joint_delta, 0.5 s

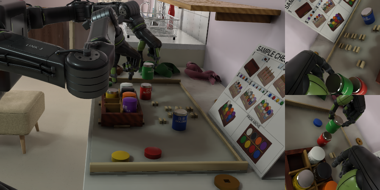R joints 81 30 -71 117 -115 80 -136, 428 0 913, -1 0 -100, 75 66 -1, 37, tips 15 11 124, 15 83 125, 6 43 72, -10 40 63, -21 39 58. L joints 95 49 -87 100 83 -61 20, 539 160 922, 0 1 -100, -83 56 0, 25, tips 15 -18 124, 15 -73 125, 7 -45 63, -10 -42 56, -22 -42 51. Torso joints 306. Base. Camera 347 -1031 1208, 14 94 -32, 99 -12 6

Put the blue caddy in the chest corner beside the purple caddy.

R486561510332521431348501t500499500i500501500m500500502r500500502l500500501 L555501509714498460653485t501489498i501512497m500500500r500500500l501501501 T498 B500500500
